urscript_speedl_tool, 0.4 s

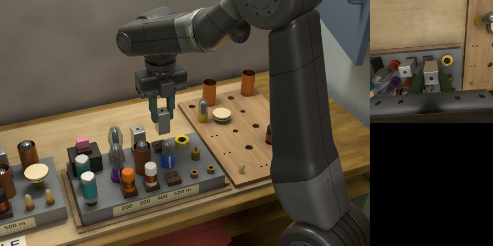R -47 623 887, 1 100 1, 92 -1 38, 28. Base. Camera 1575, 1 59 81, 100 -1 0

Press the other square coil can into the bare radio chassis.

speedl(in_tool([-0.004, -0.020, 0.040, 0.01, -0.01, 0.00]), a=5)
rq_move(254)
set_base([0.000, 0.000, 0.000])
